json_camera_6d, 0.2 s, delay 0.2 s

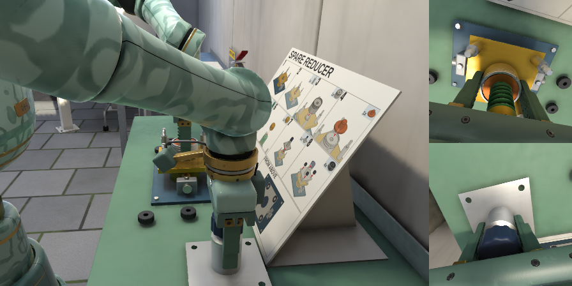R 17 148 493, -2 92 38, -13 -38 92, 44. L -62 9 729, -2 92 38, 13 38 -92, 56. Base. Camera 1225, 2 -92 -38
{"right": {"position": [0.017, 0.148, 0.493], "rotation": [-0.992, 0.030, -0.126, -0.128, -0.382, 0.915], "gripper": 0.044}, "left": {"position": [-0.062, 0.009, 0.729], "rotation": [0.992, -0.034, 0.122, 0.126, 0.381, -0.916], "gripper": 0.056}, "base": [0.000, 0.000, 0.000]}

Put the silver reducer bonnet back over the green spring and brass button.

{"right": {"position": [0.017, 0.147, 0.493], "rotation": [-0.992, 0.031, -0.124, -0.127, -0.377, 0.917], "gripper": 0.034}, "left": {"position": [-0.063, 0.012, 0.730], "rotation": [0.992, -0.035, 0.121, 0.125, 0.382, -0.916], "gripper": 0.073}, "base": [0.000, 0.000, 0.000]}
